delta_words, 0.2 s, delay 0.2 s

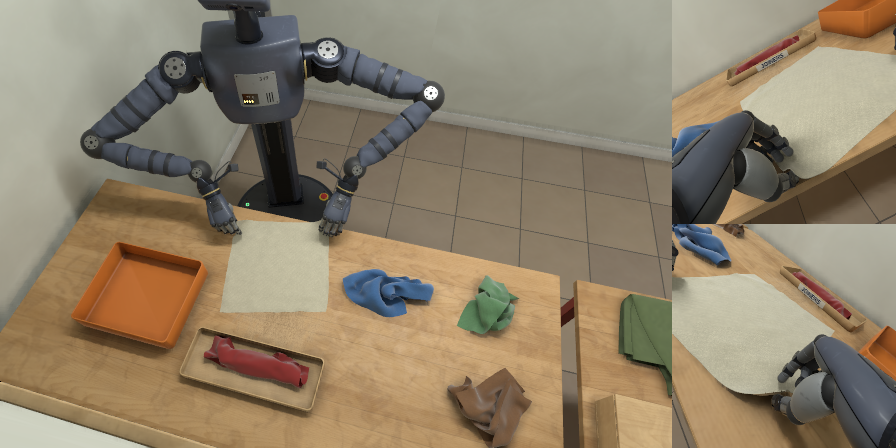R -339 1194 738, 28 96 -7, 30 -16 -94, 6, tips 12 32 124, 16 62 126, 6 44 70, -10 41 62, -21 41 55. L -51 1191 744, -28 96 -6, 29 15 95, 19, tips 15 -30 125, 21 -63 126, 4 -64 126, -13 -66 122, -29 -67 110. Base. Camera 1219, -1 85 53, 100 1 0

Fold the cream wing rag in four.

R up 15 away 7 tipaway 0 open 16t504489500i499510500m500500504r500500502l500499503 L up 15 away 7 tipaway 0 open 18t500509499i500491499m500491500r501494499l501492499
